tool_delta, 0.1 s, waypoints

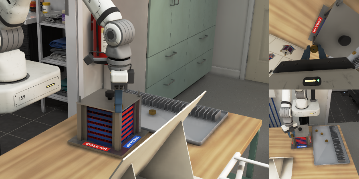R -35 484 1150, 0 100 0, -8 0 100, 26. Base. Camera 643, 1 35 94, 100 -3 0

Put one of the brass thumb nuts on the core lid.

R500501502499500490509 B499500500
